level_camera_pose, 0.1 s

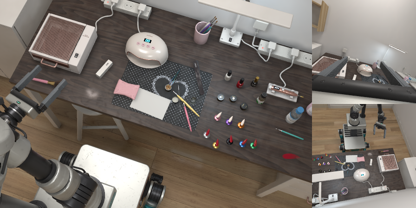R -372 1215 584, 57 7 82, 81 -26 -53, 128. Camera 1537, 1 93 36, 100 -2 0
R407804396557507582581474447128

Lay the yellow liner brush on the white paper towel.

R407804396557507582580474446128
